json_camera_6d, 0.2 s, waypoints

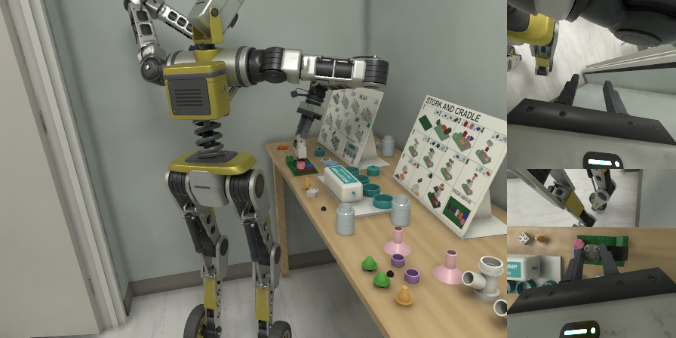R 184 -134 1444, -34 92 17, -38 -30 87, 30. L -280 -315 1447, -46 89 0, -85 -45 28, 46. Base. Camera 552, -9 -93 -36
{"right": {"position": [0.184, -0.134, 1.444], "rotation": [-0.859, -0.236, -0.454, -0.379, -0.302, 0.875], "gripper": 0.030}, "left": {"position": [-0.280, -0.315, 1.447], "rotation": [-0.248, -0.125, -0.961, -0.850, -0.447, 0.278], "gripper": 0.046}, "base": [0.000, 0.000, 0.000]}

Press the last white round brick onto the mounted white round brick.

{"right": {"position": [0.184, -0.134, 1.443], "rotation": [-0.856, -0.234, -0.460, -0.387, -0.301, 0.872], "gripper": 0.020}, "left": {"position": [-0.280, -0.315, 1.447], "rotation": [-0.248, -0.125, -0.961, -0.850, -0.447, 0.278], "gripper": 0.046}, "base": [0.000, 0.000, 0.000]}
